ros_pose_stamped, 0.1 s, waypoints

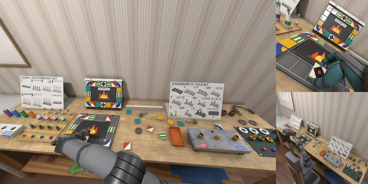R 324 530 41, 4 24 -97, 99 -10 2, 39, tips 13 14 104, 18 65 105, 3 66 105. Base. Camera 28 166 615, 83 5 -55, 7 -100 0
pose: {position: {x: 0.3242, y: 0.5296, z: 0.0414}, orientation: {x: -0.735, y: -0.666, z: -0.097, w: 0.077}}
gripper: {position: 0.0392}
thumb: {thumb_x: 0.0130, thumb_y: 0.0138, thumb_z: 0.1044}
index: {index_x: 0.0176, index_y: 0.0650, index_z: 0.1050}
middle: {middle_x: 0.0031, middle_y: 0.0664, middle_z: 0.1050}
base: {forward: 0.0000, left: 0.0000, turn_left: 0.000}

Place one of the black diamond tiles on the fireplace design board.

pose: {position: {x: 0.3225, y: 0.5271, z: 0.0335}, orientation: {x: -0.737, y: -0.664, z: -0.097, w: 0.077}}
gripper: {position: 0.0248}
thumb: {thumb_x: 0.0133, thumb_y: 0.0311, thumb_z: 0.1012}
index: {index_x: 0.0174, index_y: 0.0550, index_z: 0.1032}
middle: {middle_x: 0.0034, middle_y: 0.0579, middle_z: 0.1031}
base: {forward: 0.0001, left: -0.0005, turn_left: 0.000}
